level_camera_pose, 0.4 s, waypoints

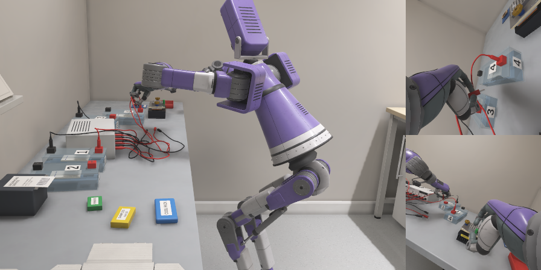R -68 366 2212, -39 83 -41, -86 -48 -15, 10, tips 17 29 107, 18 65 108, 7 44 74, -10 40 66. L -315 391 1899, -55 81 -20, 64 26 -73, 1, tips 18 -35 106, 19 -56 107, 6 -45 63, -10 -43 56. Base. Camera 518, 1 27 96, 100 -4 0
R483592803461583459414452485010t500500500i500500500m500500500r500500500 L421598725445581480564526427001t500500500i500500500m500500500r500500500 B500500500

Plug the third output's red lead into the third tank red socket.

R483591803462583459414452485010t499499500 L412596721429566475547518414000t500495497i501505497m500501501
